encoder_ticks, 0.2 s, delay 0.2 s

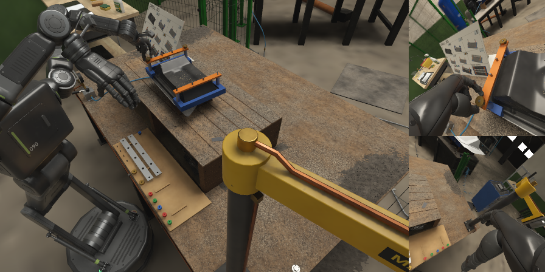R joints 130 3 -80 72 -90 101 -111, 429 71 639, 0 0 -100, 100 0 0, 96, tips 15 -12 123, 21 106 124, 4 106 125, -13 107 122, -28 104 102. L joints 50 131 -57 116 75 -82 98, 152 659 398, 1 1 -100, 19 -98 -1, 4, tips 1 -34 125, 29 -62 126, 6 -44 75, -9 -41 67, -21 -40 61. Torso joints 378. Base. Camera 885 -399 1090, -27 63 -73, 94 33 -5
3527,2077,1139,2862,1021,3194,786,96,15,-12,123,21,106,124,4,106,125,-13,107,122,-28,104,102,2611,3537,1400,3371,2899,1113,3167,4,1,-34,125,29,-62,126,6,-44,75,-9,-41,67,-21,-40,61,378,0,0,2048

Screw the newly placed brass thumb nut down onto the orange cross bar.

3527,2077,1138,2862,1021,3194,786,96,15,-12,123,21,106,124,4,106,125,-13,107,122,-28,104,102,2612,3537,1399,3371,2899,1114,3167,17,10,-25,125,19,-70,126,6,-44,74,-9,-41,67,-21,-40,60,378,0,0,2048
